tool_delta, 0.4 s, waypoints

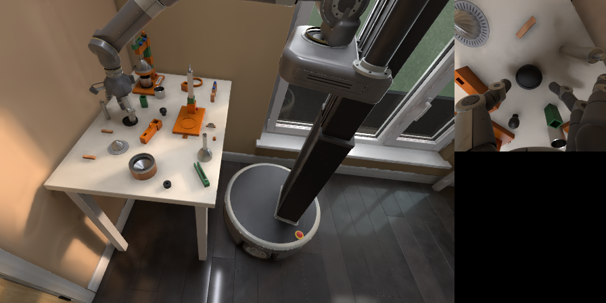R -396 609 762, 0 100 0, -64 0 77, 77, tips 0 -51 176, 30 125 157, 0 49 178, -30 122 159. Base. Camera 1426, 6 74 67, 100 -8 0

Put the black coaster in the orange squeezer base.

R500498535500500500501t500500500i500499500m500500500r500503498 B500500500
